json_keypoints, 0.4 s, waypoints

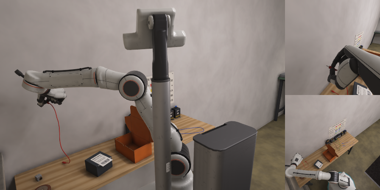R 660 399 440, 59 24 -77, 51 -85 13, 0, tips 24 54 153, 26 78 156, 9 64 89, -15 62 79, -32 60 72. Base. Camera -486 475 761, 82 -49 -28, -53 -85 -5
{"arm": {"points": [589.1, 370.1, 532.3, 655.3, 407.6, 439.0, 665.6, 390.7, 441.6], "thumb": [24.5, 53.5, 153.3], "index": [26.5, 77.8, 155.7], "middle": [8.9, 64.3, 88.6], "ring": [-14.7, 61.5, 78.7], "little": [-31.5, 59.8, 71.5]}, "base": [0.0, 0.0, 0.000]}

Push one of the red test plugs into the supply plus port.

{"arm": {"points": [575.0, 352.0, 636.2, 651.0, 394.0, 552.8, 661.4, 376.7, 556.0], "thumb": [29.5, 80.5, 137.3], "index": [31.8, 53.2, 139.3], "middle": [9.4, 64.3, 88.7], "ring": [-14.3, 61.6, 77.9], "little": [-31.1, 60.0, 71.5]}}
